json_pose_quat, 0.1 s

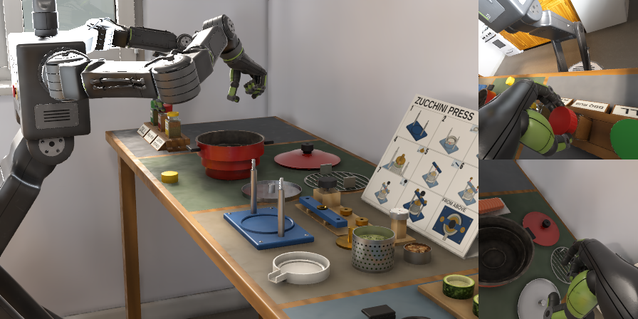R 498 -193 235, 0 0 -100, 92 38 0, 30, tips 16 16 107, 16 78 107, 6 43 75, -10 40 66, -21 39 59. L 441 415 115, 0 -1 -100, 74 67 0, 39, tips 15 -19 124, 24 -73 125, 6 -72 125, -10 -43 56, -22 -42 51. Base. Camera -197 -1999 611, 34 90 -27, 94 -35 -1
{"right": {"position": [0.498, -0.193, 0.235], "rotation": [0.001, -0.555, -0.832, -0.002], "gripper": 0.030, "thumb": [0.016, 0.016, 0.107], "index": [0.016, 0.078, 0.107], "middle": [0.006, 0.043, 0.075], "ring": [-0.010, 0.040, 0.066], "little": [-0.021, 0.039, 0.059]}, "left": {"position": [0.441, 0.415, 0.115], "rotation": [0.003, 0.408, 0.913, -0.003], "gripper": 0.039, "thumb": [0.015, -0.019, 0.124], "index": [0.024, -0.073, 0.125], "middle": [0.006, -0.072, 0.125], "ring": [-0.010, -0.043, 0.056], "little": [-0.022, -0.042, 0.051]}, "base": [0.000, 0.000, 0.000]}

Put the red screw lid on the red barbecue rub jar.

{"right": {"position": [0.499, -0.193, 0.235], "rotation": [0.002, -0.555, -0.832, -0.003], "thumb": [0.016, 0.015, 0.107], "ring": [-0.010, 0.040, 0.065], "little": [-0.022, 0.039, 0.058]}, "left": {"position": [0.442, 0.414, 0.113], "rotation": [0.003, 0.399, 0.917, -0.001], "gripper": 0.025, "thumb": [0.015, -0.021, 0.124], "index": [0.024, -0.072, 0.125], "ring": [-0.011, -0.043, 0.056], "little": [-0.021, -0.041, 0.051]}}
